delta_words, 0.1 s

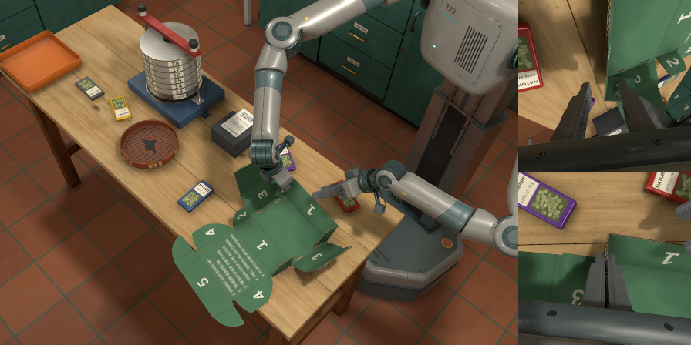R 115 1358 954, 29 93 23, 60 1 -80, 2. L 222 1329 909, -64 72 26, -67 -35 -66, 40. Base. Camera 1420, 2 80 59, 100 -2 0

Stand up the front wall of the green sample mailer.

R right 1 down 5 away 1 tipaway 0 close 1 L left 36 down 31 away 23 tipnear 4 cw 9 tipleft 8 close 6 B500500500
